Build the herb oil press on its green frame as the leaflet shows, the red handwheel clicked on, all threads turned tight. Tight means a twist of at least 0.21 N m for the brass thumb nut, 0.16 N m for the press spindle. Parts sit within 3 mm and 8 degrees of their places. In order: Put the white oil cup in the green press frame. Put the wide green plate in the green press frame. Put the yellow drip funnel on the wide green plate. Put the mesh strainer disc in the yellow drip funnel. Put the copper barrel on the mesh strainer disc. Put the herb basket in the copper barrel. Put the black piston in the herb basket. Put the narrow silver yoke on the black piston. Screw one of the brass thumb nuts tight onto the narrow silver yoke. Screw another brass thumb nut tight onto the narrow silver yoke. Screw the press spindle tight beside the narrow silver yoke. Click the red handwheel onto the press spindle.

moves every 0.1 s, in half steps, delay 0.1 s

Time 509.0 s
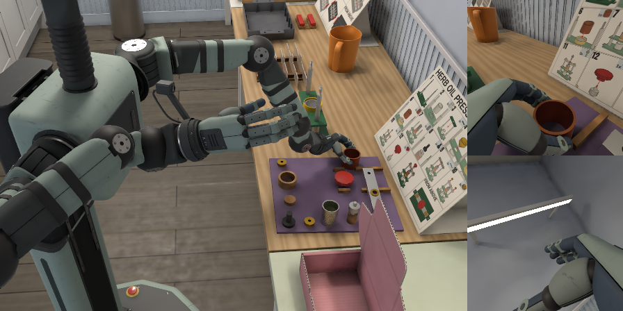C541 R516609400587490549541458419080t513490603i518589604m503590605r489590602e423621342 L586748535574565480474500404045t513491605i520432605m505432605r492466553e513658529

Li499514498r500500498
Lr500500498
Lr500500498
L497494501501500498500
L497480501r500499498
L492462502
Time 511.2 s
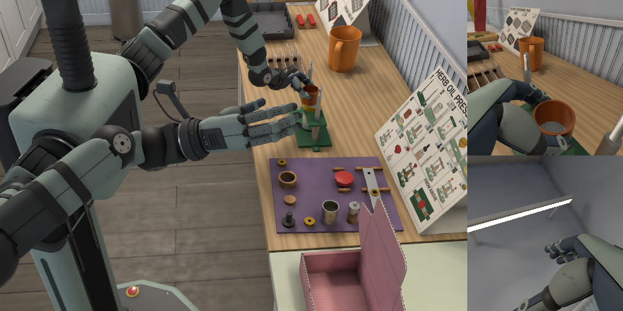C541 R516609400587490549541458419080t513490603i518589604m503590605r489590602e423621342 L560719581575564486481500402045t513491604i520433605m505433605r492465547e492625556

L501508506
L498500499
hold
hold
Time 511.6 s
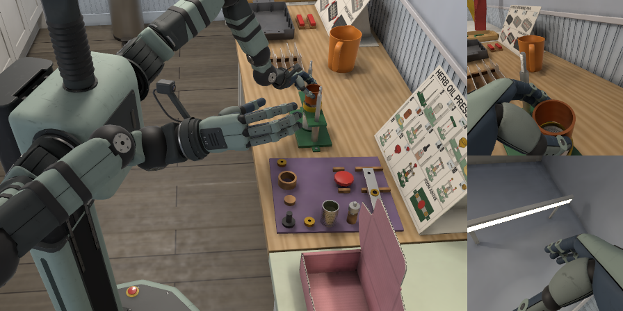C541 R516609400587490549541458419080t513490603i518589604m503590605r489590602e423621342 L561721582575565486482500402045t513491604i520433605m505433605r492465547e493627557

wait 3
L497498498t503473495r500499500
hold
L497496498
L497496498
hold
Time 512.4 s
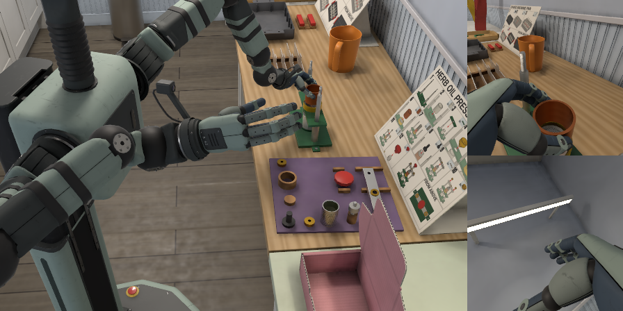C541 R516609400587490549541458419080t513490603i518589604m503590605r489590602e423621342 L561721582575565486482500402045t513491605i520433605m505433605r492464547e493627557

L498498499
L498502499500500504500
L498504499
L498502499
L497504498
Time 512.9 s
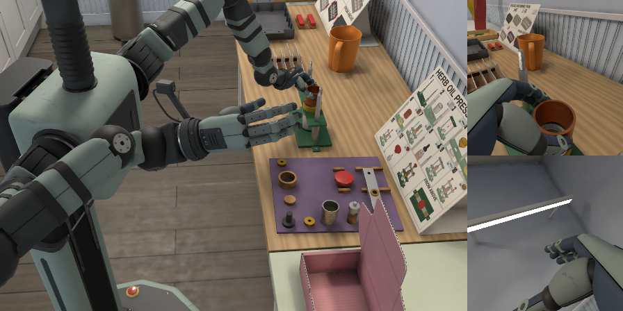C541 R516609400587490549541458419080t513490603i518589604m503590605r489590602e423621342 L561722582574566486482499402045t513491605i520433605m505433605r492464547e493627557

L496506500
L496506500
L497506501
L497504501
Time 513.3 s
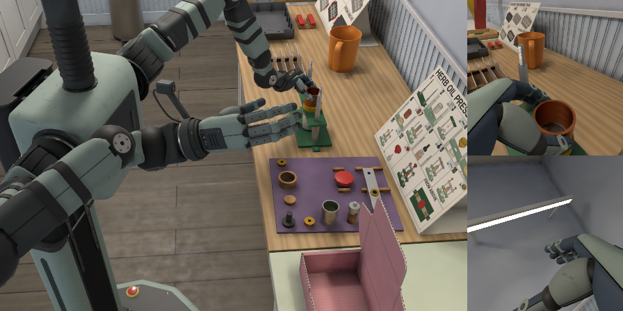C541 R516609400587490549541458419080t513490603i518589604m503590605r489590602e423621342 L561724582574566486482499402045t513491605i520433605m505433605r492464547e494629557

hold
L497498498
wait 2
Lt501486499i499507500m500507499
Lt499500500i499500500m500501500
Lt500501500i500499500m500499500
hold
Lt501500500i500499500m500499500
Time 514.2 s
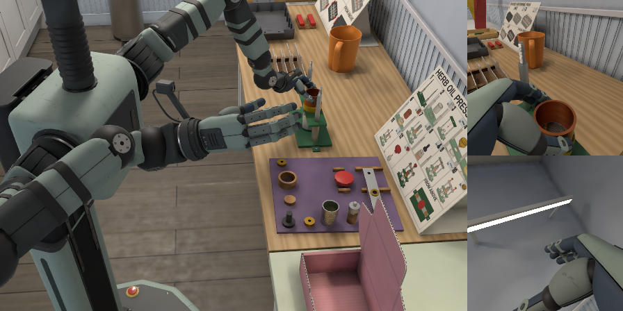C541 R516609400587490549541458419080t513490603i518589604m503590605r489590602e423621342 L561725582574566486482500402050t514493605i520431605m505431605r492464547e494629557

Li500499500m500499500
L498498499t500505500i500495500m500495500
Lt499507500i500492500m500492500r500501504
Li500492500m500492500r500502505
Lt499503500r500502506
Lr500501504
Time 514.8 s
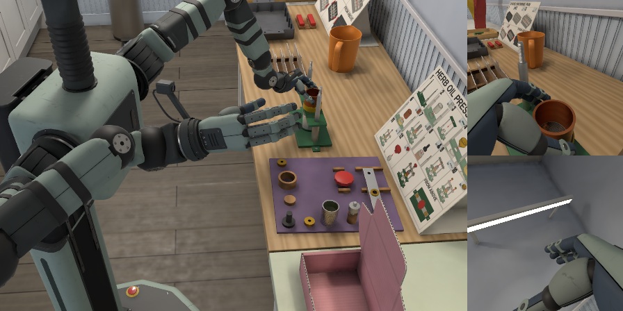C541 R516609400587490549541458419080t513490603i518589604m503590605r489590602e423621342 L561725582574566486482499402064t513500605i520423606m505423605r492465551e494629557

Lt500499500r500501503
Lr500500502
hold
Lr500500501
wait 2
L483486501
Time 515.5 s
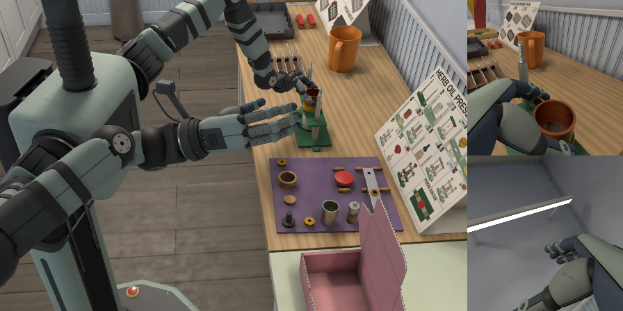C541 R516609400587490549541458419080t513490603i518589604m503590605r489590602e423621342 L561725582574566486482499402064t513499605i520422605m506422605r492466555e494629557

L469474500
L461464487502508501500
L456460468502516501500
L461466438502522501500
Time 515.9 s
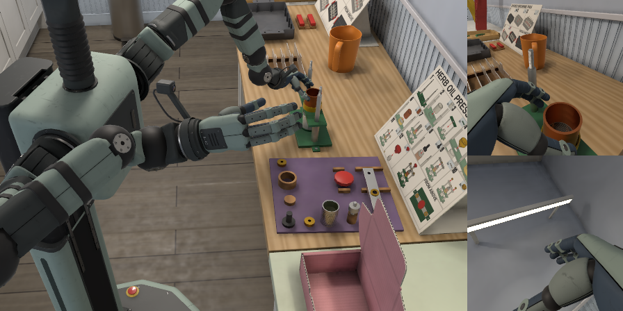C541 R516609401587490549541458419080t513490603i518589604m503590605r489590602e423621342 L555719580573567484478500402064t513499605i520422605m506422605r492466555e491621555

L471476414502526501500i500501500m500502500
L484490401501530503500t500497500
L494500397501532503500t500490500i499505500m500505499r500500498
L499510396502530501500t500498500i500502500m500501500r500500501
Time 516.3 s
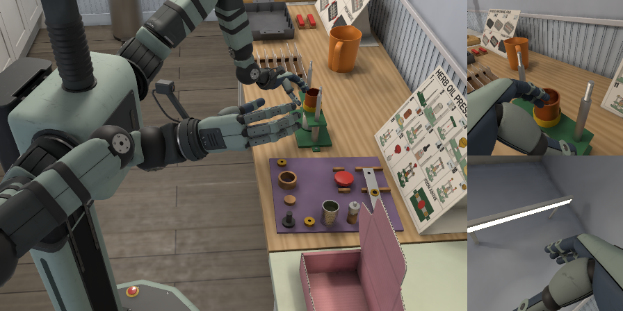C541 R516609400587490549541458419080t513490603i518589604m503590605r489590602e423621342 L550715561567568470459500409062t513498605i520423605m505424605r492466555e492616550

L504514396502530501500t500495500i500503500m500504500r500499500
L508516397502530501500t500503500i500499500m500499501r500500501
L510518398501530503500m500499500
L512520397501530503500i500499500
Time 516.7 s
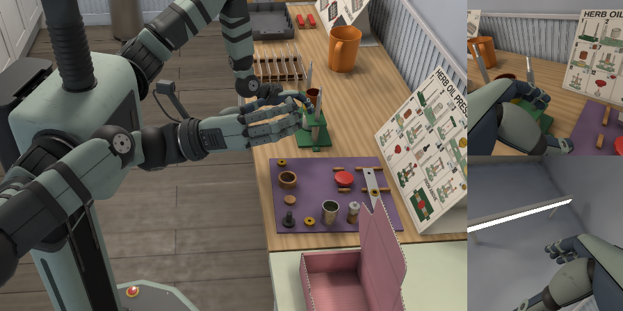C541 R516609400587490549541458419080t513490603i518589604m503590605r489590602e423621342 L551719538558570457440501420055t513494605i520425605m505426605r492466555e498620544

L514520398502530501500
L514520398502530501500
L513522400501528503500
L513522400501530503500
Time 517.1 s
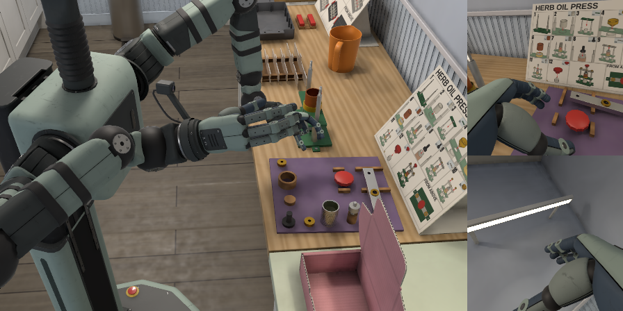C541 R516609400587490549541458419080t513490603i518589604m503590605r489590602e423621342 L554724515546571446424501435058t513496605i520425605m505425605r492466556e505624535

L514522398501530503500
L514520402503528502500
L511518410502526501500
L509518433500518500500
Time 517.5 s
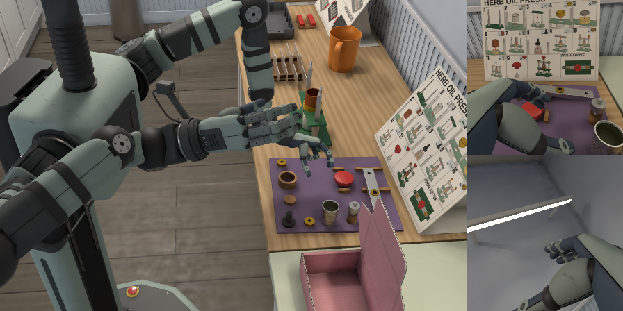C541 R516609400587490549541458419080t513490603i518589604m503590605r489590602e423621342 L557729493532573439412500453058t513496605i520425605m505425605r492466556e510629524

L507518459500508500500
L504512482
hold
hold
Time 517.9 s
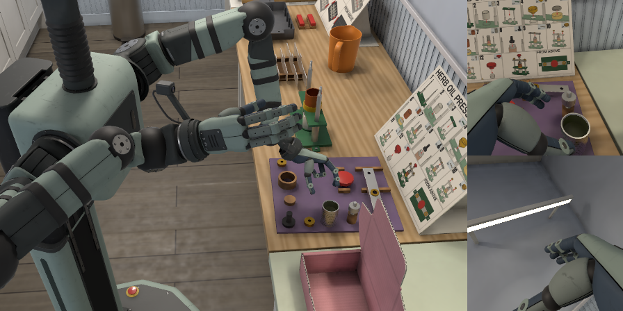C541 R516609400587490549541458419080t513490603i518589604m503590605r489590602e423621342 L559733485528573437409500458058t513496605i520425605m505425605r492466556e511632521

hold
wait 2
L498498503
L500498504
hold
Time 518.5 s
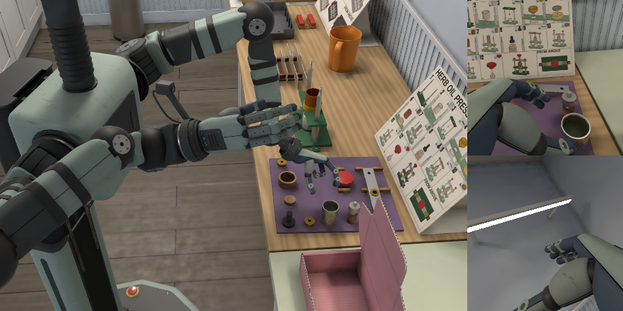C541 R516609400587490549541458419080t513490603i518589604m503590605r489590602e423621342 L559732486528573437409500458058t513496605i520425605m505425605r492466556e511631521

hold
hold
L502512489
L507526478
L510532473
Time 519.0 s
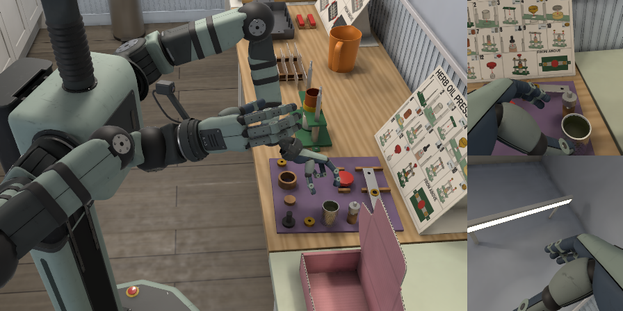C541 R516609400587490549541458419080t513490603i518589604m503590605r489590602e423621342 L559734484529572437409500458058t513496605i520425605m505425605r492466556e512634519

L511530471
L510528476
L507522481
L502512489
